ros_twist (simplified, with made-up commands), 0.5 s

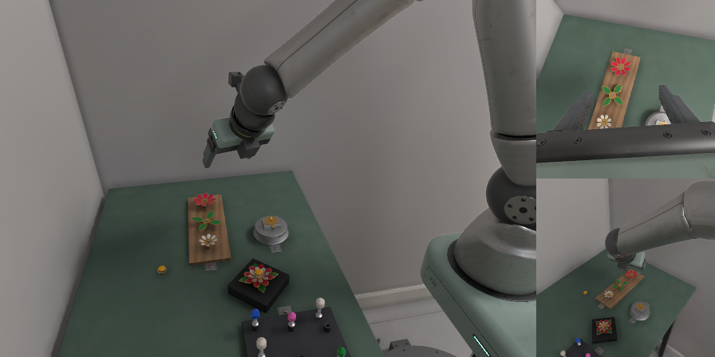R 499 -276 199, 24 -55 -80, -94 -34 -5, 86. Camera 550 404 566, -17 -83 -53, -98 19 0

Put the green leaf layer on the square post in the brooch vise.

twist: {linear: {x: 0.089, y: -0.017, z: -0.129}, angular: {x: 0.05, y: 0.09, z: 0.73}}
gripper: {position: 0.086}
